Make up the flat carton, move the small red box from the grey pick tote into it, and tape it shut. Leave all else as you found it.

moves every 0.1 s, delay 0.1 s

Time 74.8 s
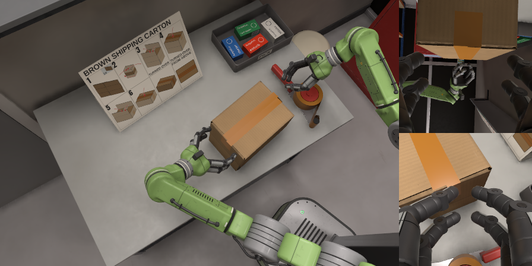C571 R588752384431570481471497596014t519485647i518515647m482515647r482485647e664720327 L524749324566548558433502575100t518558647i518442647m482442647r482558647e552714253

R501528499e499527501 L501528499e498523501
R501529499e499526501 L502529499e498523501
R501526499e499525501 L502525499e498522501
R501523499e499524502 L501522498e498522501
R501522499500500500500e499523502 L501522498e499522500
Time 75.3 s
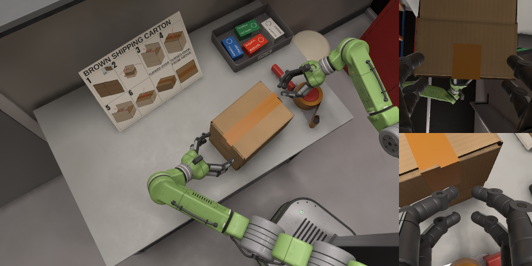C571 R588767384431570481471497596014t519485647i518515647m482515647r482485647e664736327 L524764325566547558433502575100t518558647i518442647m482442647r482558647e551729253

R501523499e499523502 L502522499e499522501
R501522499e499522502 L502521499e499521501
R501519499e499522502 L501519499e499520501
R501514499e499519502 L501514499e499520500
R501507499e499511502 L501507499
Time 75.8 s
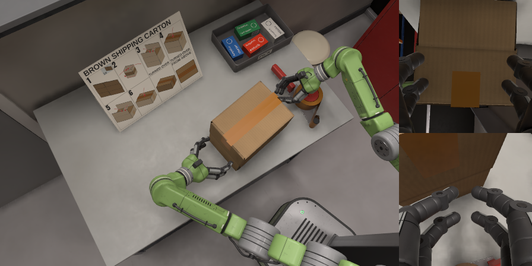C571 R588778384431570481471497596014t519485647i518515647m482515647r482485647e664745327 L524775324566548558433502575100t518558647i518442647m482442647r482558647e552739253

hold
L502498498
hold
hold
R492502493498500499500 L509501507501500500500
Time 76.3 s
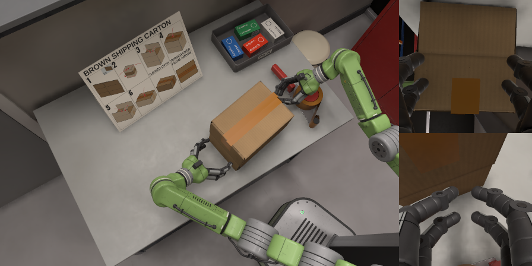C571 R588780384431570481471497596014t519485647i518515647m482515647r482485647e664748327 L524777324566548558433502574100t518558647i518442647m482442647r482558647e552742253

R485505486497500498500 L516503514
R486504486 L516503513
R492500491 L511499507500500499500
R496492495 L506492503499500497500m500501500
R497485498t500495502 L504486502496499494500m500503500
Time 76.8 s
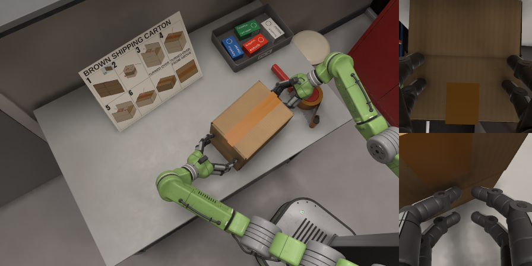C571 R583781380433571480471500596010t518490645i518515647m482515647r482485647e663748326 L529778329566547558433502575100t518558647i518442647m482440646r482559647e555745255

R495480504500497501500t501492503 L505482503489496485500r500499500
R491478510500494501500t501490503 L507482503483493473500r500498500
R488481515500492500500t501489504 L508486504481487461500m500504501
R486487517500491500500t501488504 L510492504482481454500
R486496516500490500500t502488504 L513502504481476451500
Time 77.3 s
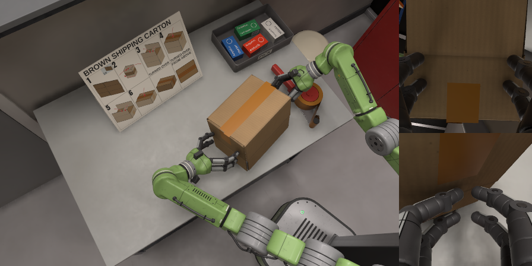C571 R580773384434571475465500594009t518490644i518515647m482515647r482485647e659742333 L530770330575532558434540563100t518558647i518442647m482440646r482559646e550737257

R486504515500490501500t502487504 L514510503480474452500m500505502
R485509515500490501500t502487504 L515514502478476454500m500506502
R486511514501491501500t502487504 L514514503475480457500m500507502
R490507508501494501500t503488504 L510510504473488459500m500508502r500498501
Rt503488504 L506505503472495459500m500508501
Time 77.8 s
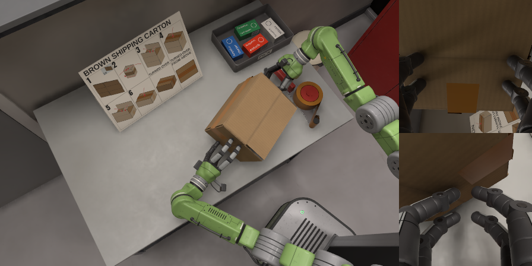C571 R574776393439571463449501586013t518487645i518515647m482515647r482485647e650734348 L534773332557501582476596516101t518558647i518441647m482439646r482558646e566758246

Rt503487504 L504500502472496460500
L504499501470494461500i500501500m500507501
L505498500467489463500i500502500
R498500496 L505498499463485466500r500501500
R498507496t502487504 L504504499460485471500i500505502m500498500
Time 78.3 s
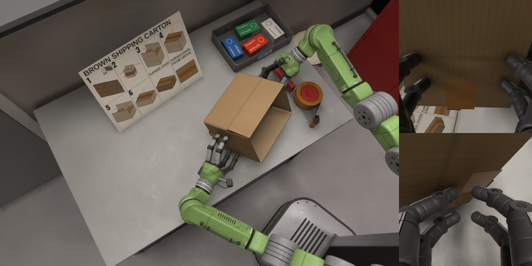C571 R573777394440571463447500585013t518486646i518515647m482515647r482485647e649734350 L535774332548506588546583469103t518558647i518439646m482446647r482557647e573761242

R498514496 L503510501459487474500i500506502m500496499
R497518496 L501514502462491477500i500507502m500495499
R497518496500500500500 L501516503467495479500t501500500i500508502
R497519496 L501519504475498482500i500508502
R497520495 L502519504482500485500i500509503
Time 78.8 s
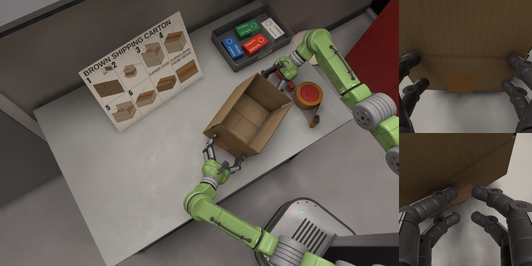C571 R573783394440571463447500585014t518485647i518515647m482515647r482485647e649736350 L534780331541541581582523447104t518559647i518438646m482443647r482557647e576756242

R497517495 L504516503490501491500i500509502
R498512495 L504510502495501496500t500499500i500510502
R501507499 L503507499i500511502
R504504503 L500503495t500499500i500511502
R506491509 L496492490i500510502
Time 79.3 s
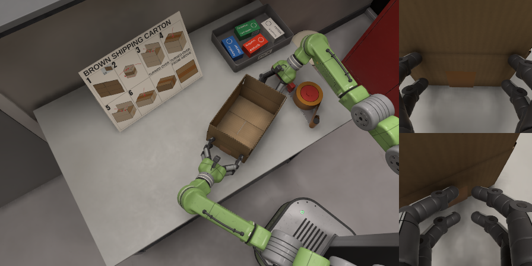C571 R573790395440570462447500585015t520484647i518515647m482515647r482485647e649738351 L533786330547546575584501446103t519559646i518440646m482442647r482557647e571753246

R508479511t500495501 L492479487e494494497
R507480508t499507498 L494480489i500497499e494495498
R504490502t498511497 Li500493499e496497500
hold
hold
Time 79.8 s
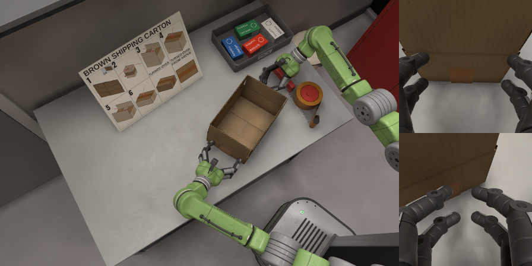C571 R576784399440571463447500585020t519480648i518515647m482515647r482485647e649735353 L531780326548547574584500446095t519558646i518446647m482442647r482557647e570751244

Rt500502499
hold
hold
L500500499
hold
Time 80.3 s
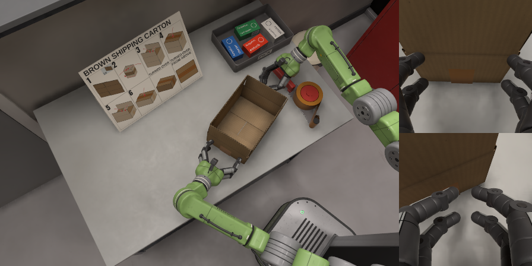C571 R576784399440571463447500585014t519485646i518515647m482515647r482485647e649735353 L531781326548547574584500445099t519558646i518443647m482442647r482557647e570751244

hold
hold
R525497503501503495500t500494500i500506500m500506500r500494500
R549494507501506490500t500489500i500511500m500512500r500489500 L501499499
R563492509502507488500t500484500i500516500m500516500r500484500
R563492509502507487500t500483500i500518500m500518500r500482500e521498493
